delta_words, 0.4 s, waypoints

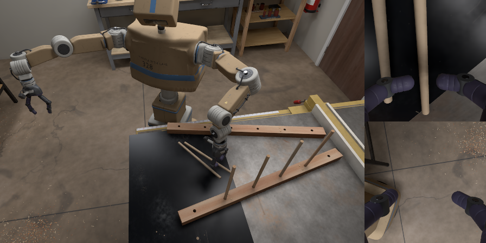R -746 842 827, 7 96 -28, -100 9 4, 65, tips 0 -41 146, 0 41 147. L 159 968 585, 7 100 -6, 63 0 78, 24, tips 0 20 130, 0 -20 131. Base. Camera 987, -1 75 66, 100 2 0

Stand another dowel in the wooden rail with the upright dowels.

R right 0 open 1t500500500i500501500 L right 5 down 18 away 7 tipaway 0 close 1t500501500i500499502 B500500500
